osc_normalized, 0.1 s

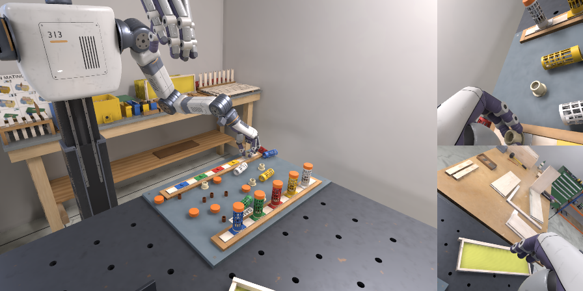R 629 26 1339, 0 0 -100, 100 0 0, 96, tips 15 -12 123, 21 106 124, 4 106 125, -13 107 122, -28 104 102. L 406 483 901, 2 5 -100, -77 -64 -5, 9, tips 15 -33 124, 25 -56 125, 6 -60 124, -10 -43 56, -22 -42 51. Base. Camera 1039 -214 1378, -69 59 -43, 65 76 1

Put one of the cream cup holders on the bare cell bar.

[0.000, 0.000, 0.000, 0.000, 0.000, 0.000, -1.00, 0.000, 0.000, 0.000, 0.000, 0.000, 0.000, 0.000, 0.000, 0.000, 0.000, 0.000, 0.000, 0.000, 0.000, 0.000, -0.002, 0.000, 0.031, 0.000, 0.000, 0.000, 1.00, 0.000, 0.000, 0.000, 0.000, 0.000, 0.000, 0.000, 0.000, 0.000, 0.000, 0.000, 0.000, 0.000, 0.000, 0.000, 0.000, 0.000, 0.000]
